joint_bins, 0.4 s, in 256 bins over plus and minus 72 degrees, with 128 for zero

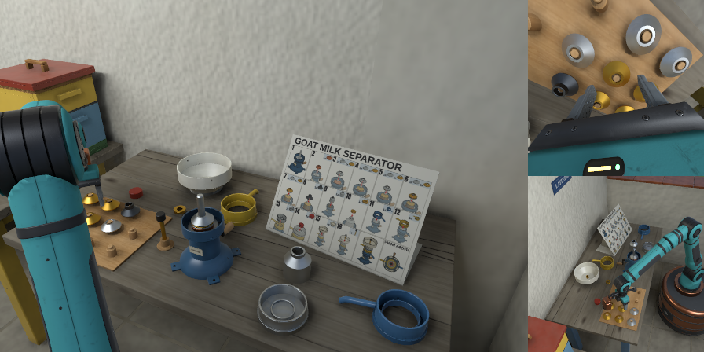R joints -48 18 97 0 65 4, 554 556 69, 0 0 -100, -71 71 0, 74. Camera -103 -331 724, 79 35 -50, 41 -91 0

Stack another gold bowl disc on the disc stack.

128 129 129 128 126 128 172
